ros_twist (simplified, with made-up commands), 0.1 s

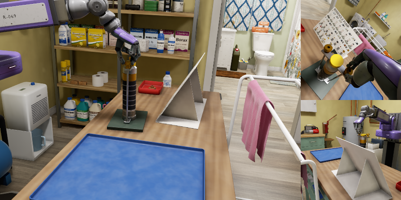R 629 162 285, -2 0 -100, 94 33 -1, 19, tips 15 31 122, 24 64 123, 6 65 123, -8 29 69, -16 30 60. Base. Camera 908 -838 503, -17 92 -34, 98 19 5

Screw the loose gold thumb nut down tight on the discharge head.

twist: {linear: {x: 0.000, y: 0.000, z: 0.000}, angular: {x: 0.01, y: -0.01, z: -1.99}}
gripper: {position: 0.004}
thumb: {thumb_x: 0.000, thumb_y: 0.000, thumb_z: 0.000}
index: {index_x: 0.000, index_y: 0.000, index_z: 0.000}
middle: {middle_x: 0.000, middle_y: 0.000, middle_z: 0.000}
ring: {ring_x: 0.001, ring_y: 0.002, ring_z: -0.011}
little: {little_x: -0.006, little_y: -0.001, little_z: -0.017}
cmd_vel: {linear: {x: 0.000, y: 0.000}, angular: {z: 0.00}}
